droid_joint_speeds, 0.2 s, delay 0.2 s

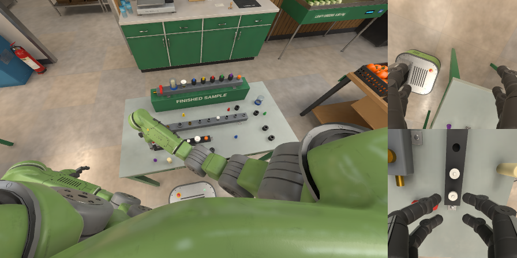R joints -46 21 19 62 133 129 -6, 431 163 917, 0 -1 -100, -100 -9 0, 31, tips 18 -24 146, 18 23 147, -18 23 147, -18 -23 147. L joints 61 -28 61 81 118 151 -103, 248 492 968, 0 0 -100, 94 33 0, 126, tips 18 74 147, 18 -74 147, -18 -74 147, -18 74 147. Torso joints 814. Base. Head -10 62. Camera 96 -9 1642, 46 -9 -88, -18 -98 0

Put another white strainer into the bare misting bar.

[-0.02, 0.09, -0.11, -0.10, 0.12, -0.19, 0.04, 0.76, 0.000, 0.000, 0.000, 0.000, 0.000, 0.000, 0.000, 0.000, 0.000, 0.000, 0.000, 0.000, 0.00, 0.00, 0.00, 0.00, 0.00, 0.00, 0.00, 0.00, 0.000, 0.000, 0.000, 0.000, 0.000, 0.000, 0.000, 0.000, 0.000, 0.000, 0.000, 0.000, 0.000, 0.000, 0.000, 0.00, 0.00, 0.00]
